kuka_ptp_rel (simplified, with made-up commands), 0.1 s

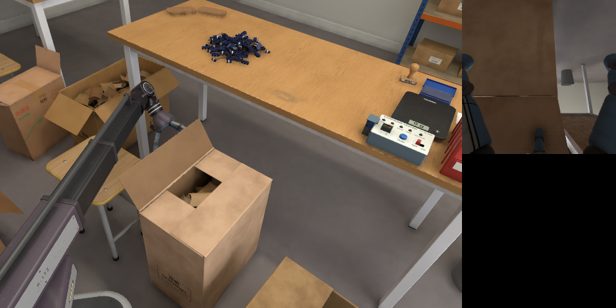R joints -71 219 219 -45 -109 48, 473 698 473, 53 -53 -66, 85 38 37, 142, tips 0 -104 132, 90 52 133, -90 52 132. Torso joints 157. Camera 431 -339 1392, 18 71 -68, 98 -17 7

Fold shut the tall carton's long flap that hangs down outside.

PTP_REL {A1 1.04, A2 -3.5, A3 -3.5, A4 -0.52, A5 0.78, A6 -0.76}
SET_middle({middle_x 1.0, middle_y -1.1, middle_z 1.3})
